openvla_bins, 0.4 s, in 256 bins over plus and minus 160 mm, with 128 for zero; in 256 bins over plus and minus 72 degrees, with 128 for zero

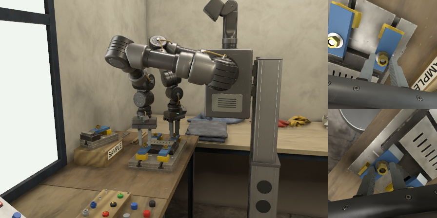R 54 124 1555, 1 98 20, -72 15 -67, 30. L -88 157 1408, 1 98 21, -100 -1 8, 30. Base. Camera 542, -1 -98 -21

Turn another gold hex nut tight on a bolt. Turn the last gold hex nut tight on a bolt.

128 128 128 128 38 109 69 128 128 128 127 39 109 69 128 128 128
